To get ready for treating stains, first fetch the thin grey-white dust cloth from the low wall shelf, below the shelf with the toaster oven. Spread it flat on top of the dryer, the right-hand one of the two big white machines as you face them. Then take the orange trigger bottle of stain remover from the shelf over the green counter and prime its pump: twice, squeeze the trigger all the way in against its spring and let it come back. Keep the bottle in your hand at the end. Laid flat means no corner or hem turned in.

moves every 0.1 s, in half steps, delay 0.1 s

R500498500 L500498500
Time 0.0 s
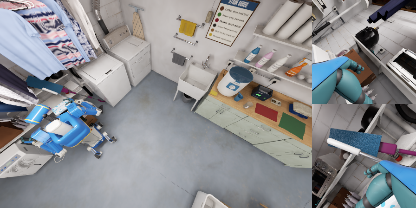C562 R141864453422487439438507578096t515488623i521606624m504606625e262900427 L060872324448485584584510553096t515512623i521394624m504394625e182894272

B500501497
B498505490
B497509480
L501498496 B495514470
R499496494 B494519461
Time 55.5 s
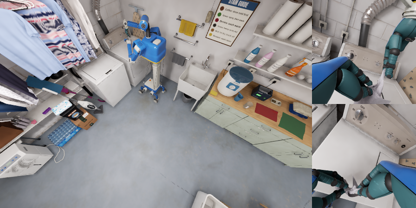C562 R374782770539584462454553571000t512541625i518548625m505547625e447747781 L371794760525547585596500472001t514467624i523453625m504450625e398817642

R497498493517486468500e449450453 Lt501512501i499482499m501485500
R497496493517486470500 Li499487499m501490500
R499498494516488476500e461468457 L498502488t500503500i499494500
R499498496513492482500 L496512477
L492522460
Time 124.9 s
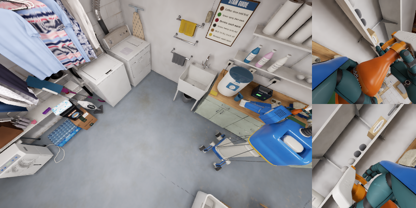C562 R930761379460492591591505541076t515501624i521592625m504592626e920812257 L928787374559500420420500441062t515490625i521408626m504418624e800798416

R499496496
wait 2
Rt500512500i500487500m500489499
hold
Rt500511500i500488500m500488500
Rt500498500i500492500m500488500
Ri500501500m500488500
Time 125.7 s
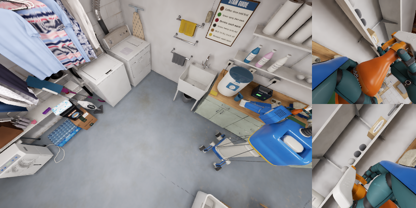C562 R930760379460492591591505541056t515510624i521582625m504580625e920812257 L928787374559500420420500441062t515490625i521408626m504418624e800798416

Rt500501500i500499500m500501500
Rt501517499i500494499m500501499
Rt502531495i500483497m500497498
Rt502536492i499478495m501491497
Rt501533493i499478496m501491498 Li499519501m501504500
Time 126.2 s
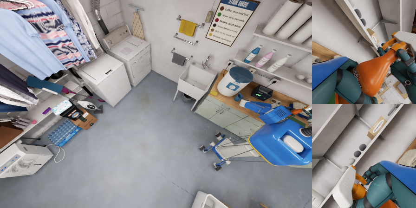C562 R930761379460493591591505541049t516514624i521579625m504575624e920812257 L928787374559500420420500441062t516490625i521408626m504418624e800798416

Rt500533491i500475494m501490498
Rt500532491i501475495m500492499 L495496495500502500500t501477498i499519501
Rt500532491
Rt499533490m500496500
hold
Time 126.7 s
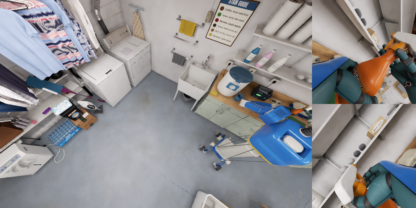C562 R929761379460493591591506540037t518518624i520573625m504565623e919812258 L928787374559500419419499441062t516489625i520407625m504418625e800798416

Rt499526494i500483496m500499500
Rt499509499i500494499
Rt500499500i500501500m500501500
Rt500497500i500503500m500503500 Lt500477498i501519501
Rt500499500i500503500m500503499 Li500521501
Rt500493500i500511500m501517500
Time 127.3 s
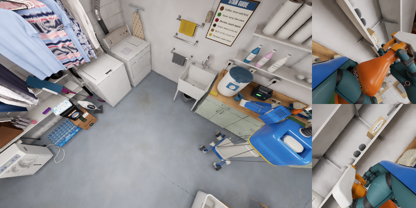C562 R930761379460493591591505540051t517509625i520580625m503570625e920812257 L928787374559500419419499441061t513489625i521408626m505418625e800798416

Rt499494500i501512500m501520500
Ri501509500m501521500 Lt504477499
Rt499500500i501500500m500507500
Rt499502500m500499501
Ri500497500m500496501
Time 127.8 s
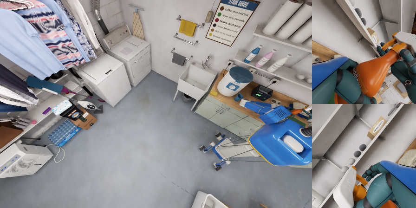C562 R930760379460492591591505541071t516504625i521589626m504592625e920812257 L928787374559500419419499441062t512491625i520408626m504418625e800798416

Lt506476498i500519501
Rm500498500
hold
hold
Rt500505500i500494500m500494500
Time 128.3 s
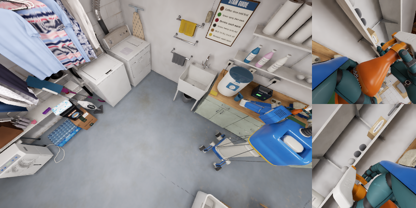C562 R930760379460492591591505541067t515506625i521588625m504587625e920812257 L928787374559500419419499441062t514490625i521408626m504418625e800798416

Rt500511500i500488500m500488500
Ri500488500m500488500
Rt500498500i500496500m500488500
Rt500505499i500497499m500499499
Rt501520497i499489498m500497498
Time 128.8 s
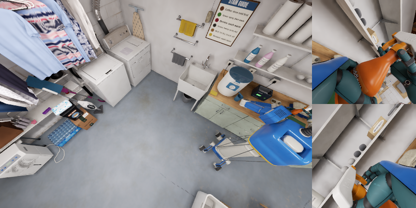C562 R930761379460493591591505540055t515508625i521580626m504576626e920812257 L928787374559500419419500441062t514490625i521408626m505418625e800798416

Rt502534494i499482497m500495498
Rt502535493i499478496m500491498
Rt502534492i500475495m501489498
Rt500533491i500475494m501490498
Ri500476494
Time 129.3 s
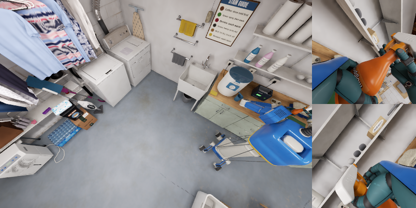C562 R929761379460493591591505540037t518519624i520574625m505567623e919812258 L928787374559500419419499441061t516489625i521408626m504419625e800798416

Rt499532490m500496499
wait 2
Rt499517497i501488498m500498500
Rt500499500i500499500m501500500
Rt500498500i500502500m500502500
Rt500498500i500503500m500503500
Rt500497500i500509500m500510500
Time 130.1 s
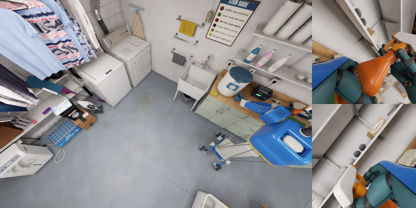C562 R930761379460493591591505540050t517510624i520578625m504573625e920812257 L928787374559500419419499441061t515490625i521408626m505419625e800798416

Rt500489500i501519500m500517500
Rt499488499i501519499m500520499
Rt499492500i501507500
Rt499499500i501498500m500504500
Rt499502500i501495500
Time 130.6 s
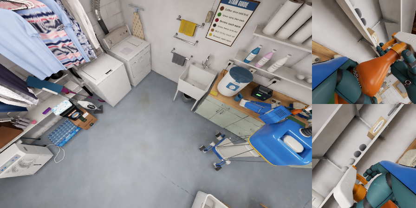C562 R930760379460492591591505541082t516499624i521596625m504595624e920812257 L928787374559500419419499441061t515490625i521408626m505419625e800798416

hold
Ri500499500
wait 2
R505498483
R514498466
R526500443
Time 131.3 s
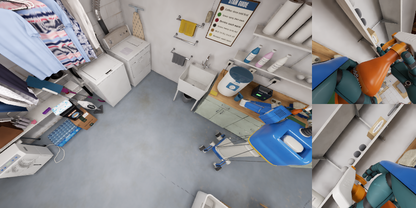C562 R931761376460493591591505540077t515501624i521592625m504593625e920811254 L928787374559500419419499441061t515490625i521408626m505419625e800798416

R534502431
R539504423 Lt504477499i500520501m499504499
R537504425
R531502436
R522500453
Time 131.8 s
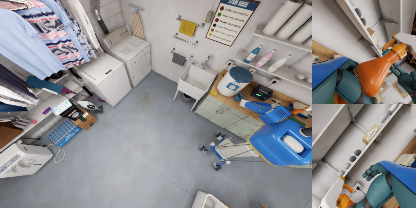C562 R940762360460493591591505540077t515501624i521592625m504593625e923804234 L928787374559500419419499441062t514491625i521408626m504419625e800797416

R508498475
R502498490
hold
hold
hold
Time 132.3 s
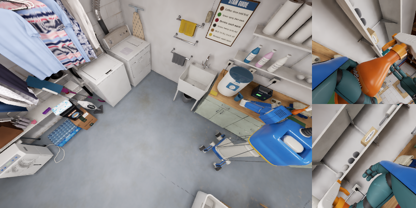C562 R942762357460492591591505541077t515501624i521592625m504593625e923801230 L928787374559500419419499441062t514491625i521408626m504419625e800798416

hold
R496496499
hold
hold
hold
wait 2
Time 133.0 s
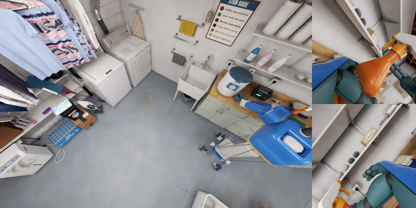C562 R942762357460492591591505541077t515501624i521592625m504593625e923802230 L928787374559500419419499441062t514491625i521408626m504419625e800798416

hold
hold
hold
hold
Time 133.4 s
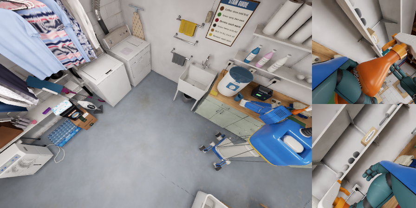C562 R942762357460492591591505541077t515501624i521592625m504593625e923802230 L928787374559500419419499441062t514491625i521408626m504419625e800798416

hold
hold
hold
hold
hold
hold
hold
hold
hold
hold
hold
hold
hold
Lt505475498i500519501m500503500
done
